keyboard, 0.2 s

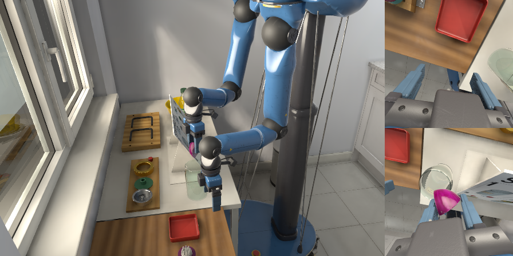R -32 705 1056, -2 100 -5, -47 3 88, 47. L 24 787 837, 0 100 0, -25 0 97, 94. Base. Camera 925, -3 50 86, 100 6 0

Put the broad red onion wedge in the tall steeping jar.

R> d3 f7 s22 i2 q2 l1 x3
